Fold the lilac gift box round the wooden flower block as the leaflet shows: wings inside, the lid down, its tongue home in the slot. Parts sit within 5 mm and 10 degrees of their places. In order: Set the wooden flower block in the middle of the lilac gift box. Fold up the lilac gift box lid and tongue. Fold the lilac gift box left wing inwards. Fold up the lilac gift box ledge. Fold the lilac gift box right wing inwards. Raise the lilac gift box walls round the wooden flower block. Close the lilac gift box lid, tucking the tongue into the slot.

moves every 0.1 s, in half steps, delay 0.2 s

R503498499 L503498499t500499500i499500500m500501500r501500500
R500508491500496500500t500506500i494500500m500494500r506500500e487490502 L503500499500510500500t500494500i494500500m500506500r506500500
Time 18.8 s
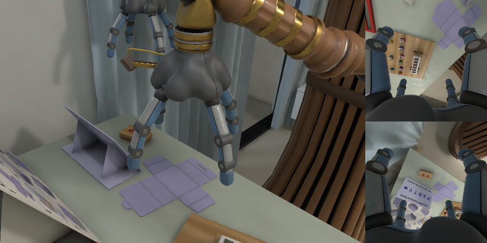C530 R472571489500600500555500416195t500390679i609500679m500609679r391500679e528538569 L504579368500600500445500584195t500610679i610500679m500390679r390500679e600544394

R498526478500488500500t500512500i489500500m500489500r511500500e476476507 L505504498500524500500t500488500i488500500m500512500r512500500
R494548465500478500500t500511500i489500500m500489500r511500500e458458511 L506506497500540500500t500489500i488500500m500512500r512500500
R490564451499472502500t500509500i489500500m500489500r511500500e440440511 L505510496500552500500t500491500i489500500m500511500r511500500
R489574444499468502500t500506500i489500500m500489500r511500500e442450494 L505512496502562501500t500494500i489500500m500511500r511500500
R488578441499466502500t500505500i489500500m500489500r511500500e458476468 L507512495502566501500t500495500i489500500m500511500r511500500
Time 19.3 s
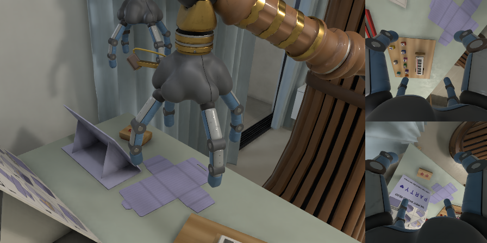C530 R470579483500600500564500423176t500402679i598500679m500598679r402500679e523533570 L505580368500600500465500594175t500598679i597500679m500403679r403500679e601544392

R501500498500500500500t500505500i489500500m500489500r511500500 L502496501500484500500t500495500i489500500m500511500r511500500
Rt500507500i489500500m500489500r511500500 Lt500493500i489500500m500511500r511500500
Rt500508500i489500500m500489500r511500500 Lt500492500i489500500m500511500r511500500
Rt500508500i489500500m500489500r511500500 Lt500491500i488500500m500512500r512500500
Rt500508500i496500500m500496500r504500500 Lt500491500i488500500m500512500r512500500
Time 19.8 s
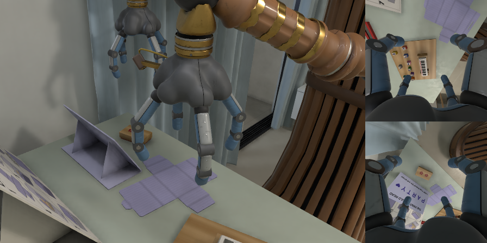C530 R469583480501600501568501427150t500412679i582500679m500581679r419500679e518528570 L505581367500600500476500597150t500588679i581500679m500419679r419500679e601544391

Rt500509500i496500500m500496500r504500500 L503498499t500491500i488500500m500512500r512500500
Rt500509500i496500500m500496500r504500500 Lt500491500i488500500m500512500r512500500
Rt500498500i499500500m500499500r501500500 Lt500491500i488500500m500512500r512500500
Rt500505500i486500499m500486499r514500499 Lt500490500i488500500m500512500r512500500
Rt500502500i498500500m500498500r502500500 Lt500488500i488500500m500512500r512500500
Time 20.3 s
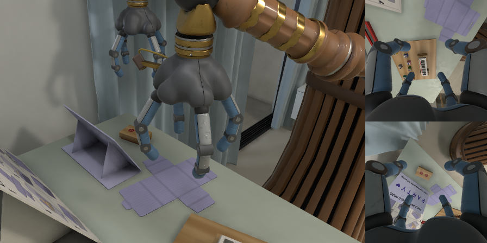C530 R469583480501600501568500427128t500425679i573500679m500573679r427500679e518528571 L505581367500600500476500597118t500574679i564500679m500436679r436500679e601544391

Lt500488500i488500500m500513500r513500500
Rt500503500i500500499m500500499r500500499 Lt500488500i487500500m500513500r513500500
Ri503500500m500503500r497500500 Lt500487500i487500500m500513500r513500500
Lt500487500i487500500m500513500r513500500
Lt500487500i487500500m500513500r513500500
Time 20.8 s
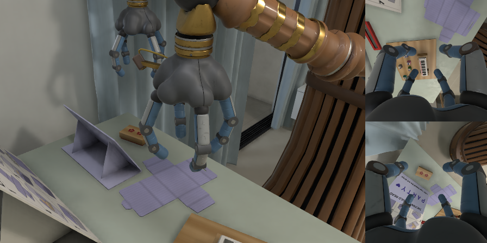C530 R469583480501600501568500427122t500427679i569500679m500569679r431500679e518528571 L505581367500600500476500597086t500558679i548500679m500453679r453500679e601544391

Lt500487500i489500500m500508500r508500500
Lt500487499i494500499m500506499r506500499
Lt500487499i496500499m500504499r504500499
Lt500494497i488500495m500513495r513500495
Lt500499500i499500500m500502500r502500500
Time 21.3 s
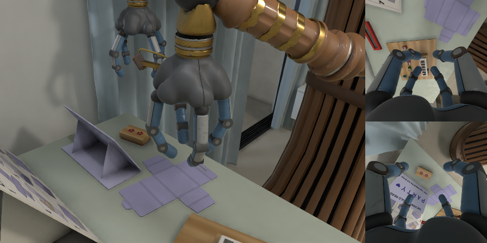C530 R469583480501600501568500427122t500429679i571500679m500571679r429500679e518528571 L505581367500600500476500597047t500535679i530500679m500469679r469500679e601544391

Lt500499500i499500500m500501500r501500500
Re504506493 Lt500489496i488500494m500512494r512500494
Re516524483 Lt500499501i503500501m500497501r497500501
Re525536475 Lt500498499i496500498m500504498r504500498
Re528540469 Lt500504503i509500504m500491504r491500504
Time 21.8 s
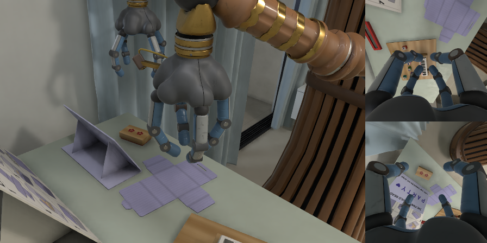C530 R469583480501600501568500427122t500429679i571500679m500571679r429500679e519529570 L505581367500600500476500597033t500529677i524500677m500476677r475500677e601543391

Re531544464
Re542556452
R505500498500500500500e534544457
Re522528467
hold
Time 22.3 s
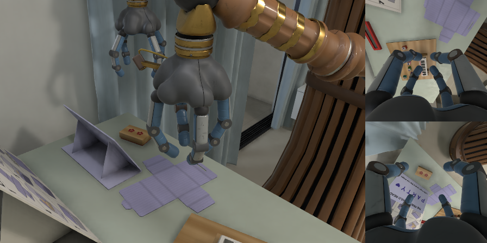C530 R469583480501600501568500427122t500429679i571500679m500571679r429500679e527539563 L505581367500600500476500597037t500529679i528500678m500472678r472500678e601544391

hold
hold
hold
hold
R503510495500498500500e489492503 L505502498500516500500
R499524488500494500500e477480513 L505504498500532500500
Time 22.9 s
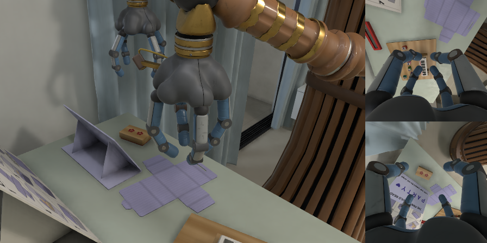C530 R469583480501600501568500427122t500429679i571500679m500571679r429500679e530543559 L505581368500600500476500597038t500529679i528500678m500472678r472500678e601544391

R498538483499490502500e467468519 L505508496500544500500
R497546480499488502500e471474512 L505510496500556500500
R496552478499486502500e482490495 L507512495500562500500
R498554474497484501500 L506512497502566501500
R497554476497484501500 L507512495502568501500
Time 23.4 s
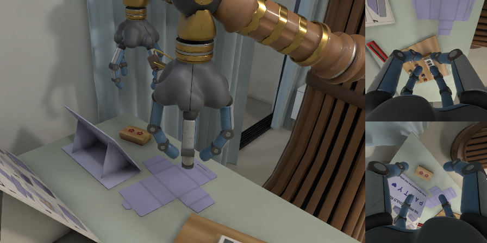C530 R468593476500600501574501433122t500429679i571500679m500571679r429500679e525538562 L505584367501600499515501599038t500529679i528500678m500472678r472500678e603543389

R495556475499486502500 L509512496500568500500
R495556475499486502500 L507512495500566500500
R497554476499486502500 L507512495502566501500
R498550478499486502500 L506512497502568501500e509490475
R499542481499488502500 L507512495500568500500
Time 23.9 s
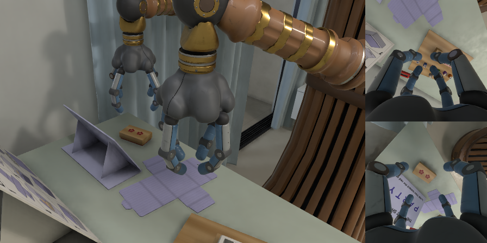C530 R466609469500600500583500444122t500429679i571500679m500571679r429500679e524539558 L506587366500600499571500570038t500529679i528500678m500472678r472500678e606543385

R499532486499492502500 L507510495500566500500
R499522488499494502500 L506510497500566500500
R501510494 L507510495500568500500
R503502499 L507512495500568500500
L506512497502566501500
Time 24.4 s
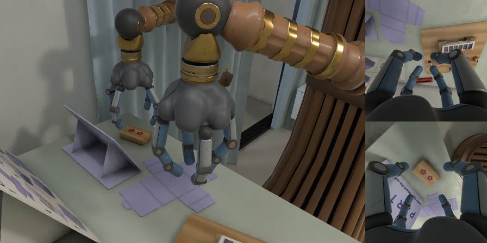C530 R465619465500600500588500452122t500429679i571500679m500571679r429500679e522539553 L507591365500600499599500513038t500529679i528500678m500472678r472500678e609542380

L507512495502566501500
L506512497500568500500e503486472
L507512495500566500500
L506510494500560500500
L506508497500552500500
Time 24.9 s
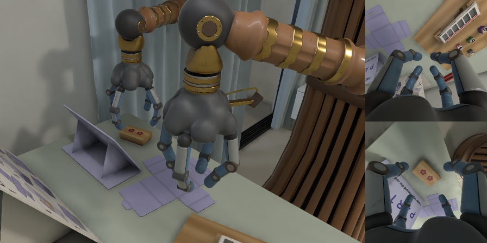C530 R465619465500600500587500452122t500429679i571500679m500571679r429500679e523539553 L508595364500600499587500451038t500529679i528500678m500472678r472500678e611541374

L505506498500540500500
L504504500502528501500
L503500499502516501500
hold
hold
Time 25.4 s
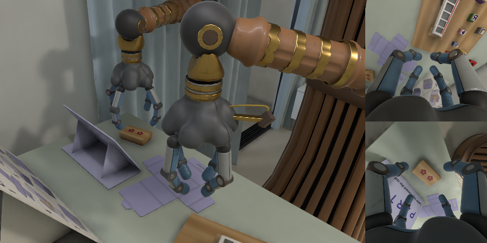C530 R465619465500600500587500452122t500429679i571500679m500571679r429500679e523539553 L509597363500600500561500421038t500529679i528500678m500472678r472500678e613539370

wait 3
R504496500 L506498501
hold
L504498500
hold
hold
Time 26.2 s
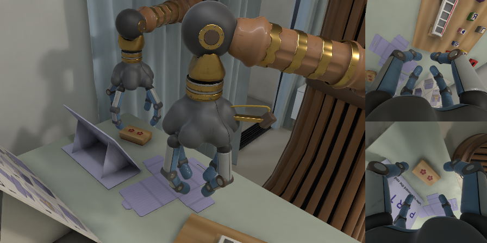C530 R466618465500600500587500452122t500429679i571500679m500571679r429500679e523539553 L509597363500600500561500421038t500529679i528500678m500472678r472500678e613539370

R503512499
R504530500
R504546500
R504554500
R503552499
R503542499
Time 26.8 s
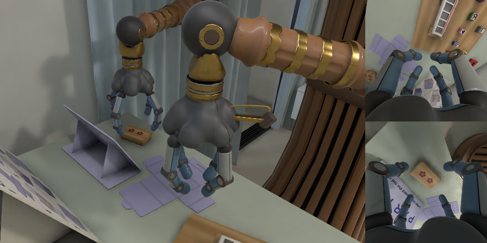C530 R466623465500600500587500452122t500429679i571500679m500571679r429500679e524541551 L509597363500600500561500421038t500529679i528500678m500472678r472500678e613539370

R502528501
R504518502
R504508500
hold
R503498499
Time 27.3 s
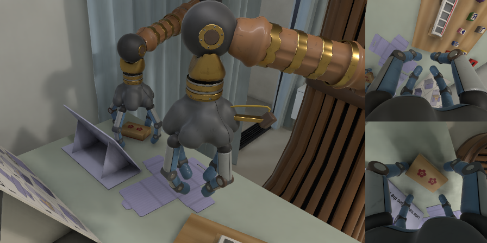C530 R466636465500600500587500452122t500429679i571500679m500571679r429500679e525542549 L509597363500600500561500421038t500529679i528500678m500472678r472500678e613539370

Rt500501499
R503494499
R503478499t500502499i499501500
R503460499500502500500
R506456492500512500500
R509464482500522500500
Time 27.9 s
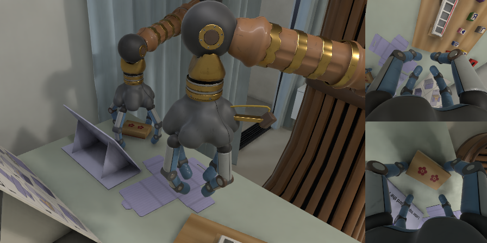C530 R466634465500600500587500452123t500428679i572500679m500571679r429500679e526542549 L509597363500600500561500421038t500529679i528500678m500472678r472500678e613539370

R513480475500530500500t500500501
R514494474501536498500i500499500
R517502473500538500500
R518508475502536501500e506508472
R520524488502524501500e508508481
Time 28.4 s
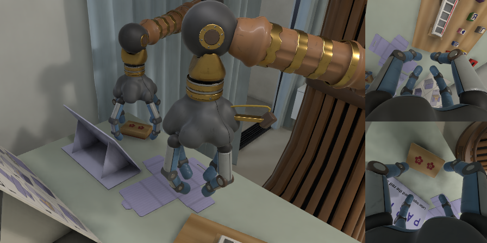C530 R468627460500600500575500433121t500430679i571500679m500571679r429500679e527544546 L509597363500600500561500421038t500529679i528500678m500472678r472500678e613539370

R521538502500512500500t500499500
R518536509
R516534509
R514532508
hold
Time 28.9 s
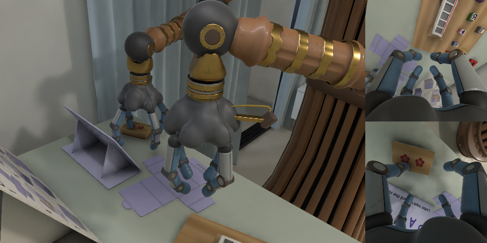C530 R472632457498600502560503420121t500430678i571500679m500571679r429500679e530547543 L510597363500600500561500421038t500529679i528500678m500472678r472500678e613539370

hold
Rt500500502
Rt500503502i497500500m500497500r503500500
Rt500505502i495500500m500495500r505500500
Rt500505501
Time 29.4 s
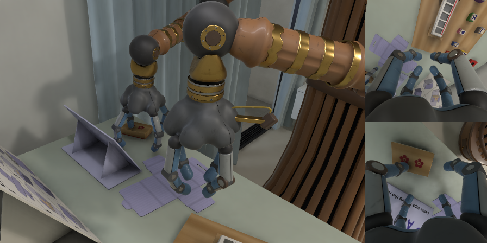C530 R472633458495600505561508421122t500429678i571500679m500571679r429500679e530547542 L510597362500600500561500421038t500529679i528500678m500472678r472500678e613539370

Rt500505501i495500500m500495500r505500500
Rt500505501i495500500m500495500r505500500
Ri495500500m500495500r505500500
Rt500505501i495500500m500495500r505500500
Ri495500500m500495500r505500500
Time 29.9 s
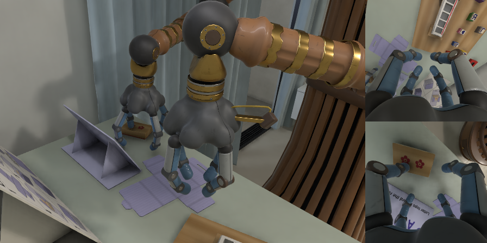C530 R472633458494600506561508421113t500432678i565500679m500565679r435500679e530547542 L510597363500600500561500421038t500529679i528500678m500472678r472500678e613539370

Ri494500500m500494500r506500500
Ri494500500m500494500r506500500
Rt500500501i494500500m500494500r506500500
Ri494500500m500494500r506500500
Ri494500500m500494500r506500500
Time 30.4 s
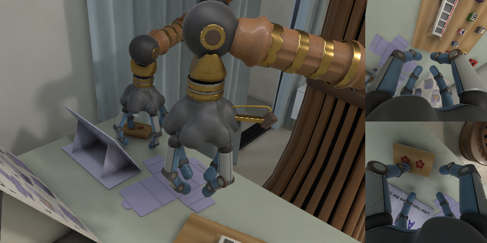C530 R472633458494600506561508421106t500432678i558500679m500558679r442500679e530547542 L510597363500600500561500421038t500529679i528500678m500472678r472500678e613539370

Ri494500500m500494500r506500500
Rt500500502i494500500m500494500r506500500
Ri494500500m500494500r506500500
Ri494500500m500494500r506500500
Rt500500501i494500500m500494500r506500500
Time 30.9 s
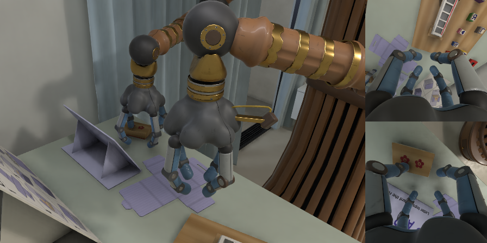C530 R472633458495600505561508421099t500430677i549500679m500549679r451500679e530547542 L510597363500600500561500421038t500529679i528500678m500472678r472500678e613539370

Ri494500500m500494500r506500500
Ri494500500m500494500r506500500
Ri494500500m500494500r506500500
Ri494500500m500494500r506500500
Ri494500500m500494500r506500500
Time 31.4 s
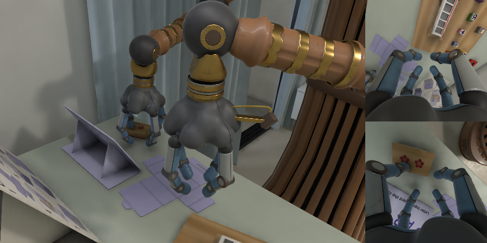C530 R472633458495600505561508421090t500430677i540500679m500540679r460500679e530547542 L510597363500600500561500421038t500529679i528500678m500472678r472500678e613539370

Ri494500500m500494500r506500500
Ri494500500m500494500r506500500
Ri494500499m500494499r506500499
Ri494500499m500494499r506500499
Ri494500500m500494500r506500500
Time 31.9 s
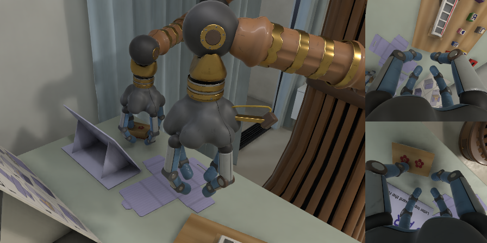C530 R472633458495600505561507421082t500430677i532500679m500532679r468500679e530547542 L510597363500600500561500421038t500529679i528500678m500472678r472500678e613539370

Ri495500500m500495500r505500500
Ri495500500m500495500r505500500
Ri494500500m500494500r506500500
Ri495500500m500495500r505500500
Ri494500500m500495500r505500500
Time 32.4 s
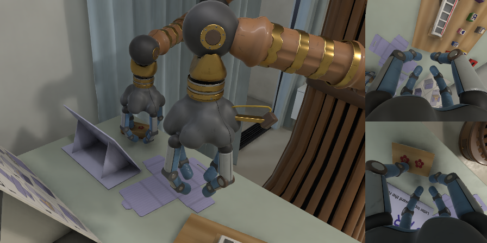C530 R472633458495600505561507421073t500430677i523500679m500523679r477500679e530547542 L510597363500600500561500421038t500529679i528500678m500472678r472500678e613539370

Ri494500500m500494500r506500500
Ri494500500m500494500r506500500
Ri494500500m500494500r506500500
Ri494500499m500494499r506500499
Ri493500499m500494499r506500499
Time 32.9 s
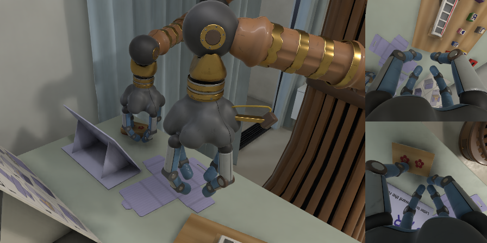C530 R472633458495600505561507421066t500430677i515500680m500516680r484500680e530547542 L510597363500600500561500421038t500529679i528500678m500472678r472500678e613539370

Ri493500499m500493499r507500499
Rt500504501i494501496m500493496r506501496
Rt500515500i480501487m500479487r520501487
Rt500527496i467502474m500466473r534501474
Rt500535492i460503465m500458464r541503465
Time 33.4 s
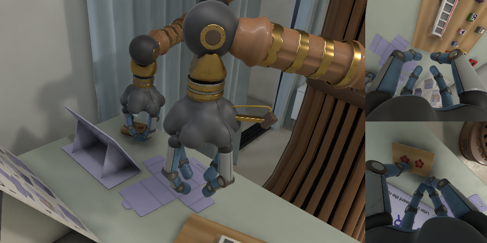C530 R472633458495600505561507421061t500430677i510498680m500511680r490499680e530547542 L510597363500600500561500421038t500529679i528500678m500472678r472500678e613539370

Rt500533492i460505466
Rt500526494i459507467m500461467r542507466
Rt500511498
Rt500505501m501464470
Ri460512467r544511464
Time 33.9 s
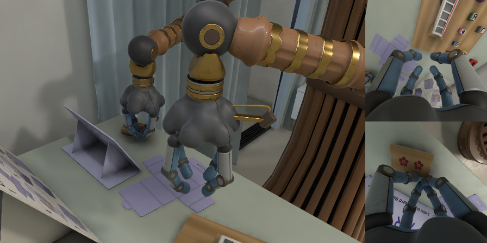C530 R472634458497600504560505420016t500465669i505489676m499501674r492489677e531547543 L509597363500600500561500421038t500529679i528500678m500472678r472500678e613539370

Rt500502502i461512466r545512463
Rm502466469
Rt500502500i460513465
Rt500503499
hold
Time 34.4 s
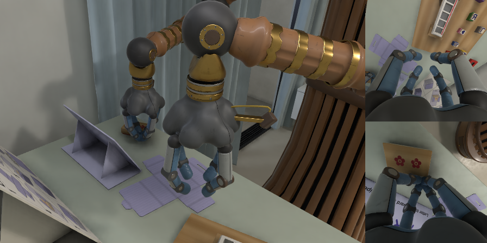C530 R473635458499600502560502420008t500471669i505487677m499499675r492487679e532548543 L509597363500600500561500421038t500529679i528500678m500472678r472500678e613539370

Rt500487510i501513502m501507504r502513500
Rt500487510
Rt500490508
Rt500501502
Rt500505500r504503498
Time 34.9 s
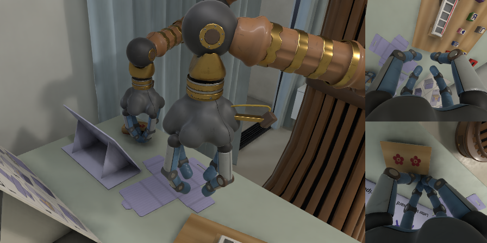C530 R473636458500600500560500420024t500463677i507493680m500507679r490494680e532548543 L509597363500600500561500421038t500529679i528500678m500472678r472500678e613539370

Rt500506500
Rt500506500
Rt500505500
Rt500506500
Rt500506500
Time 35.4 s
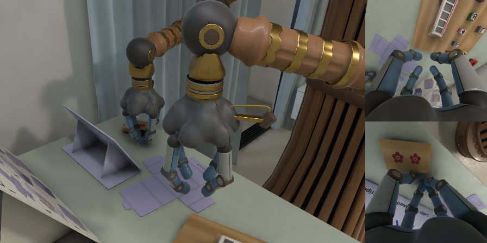C530 R473636458500600500560500420024t500467679i508497681m500511681r490498681e532548543 L509597363500600500561500421038t500529679i528500678m500472678r472500678e613539370

Rt500506500
Rt500506500
Rt500506500
Rt500506500
Rt500506500
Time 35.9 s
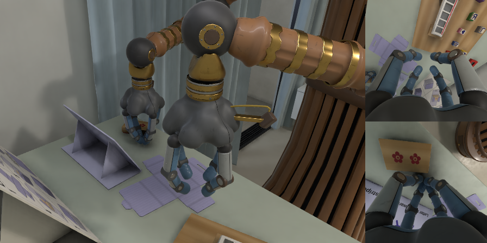C530 R473636458500600500560500420016t500475679i508497681m500511681r490498681e532548543 L509597363500600500561500421038t500529679i528500678m500472678r472500678e613539370

Rt500506500
R503490499t500502499i508503498m500506497r493502498
R504470497t500495499i517503500m500513498r486502499
R502454501500508500500t500489499i519502499m500518499r480502500
R496450512500524500500t500484500i520501500m500519500r480501500
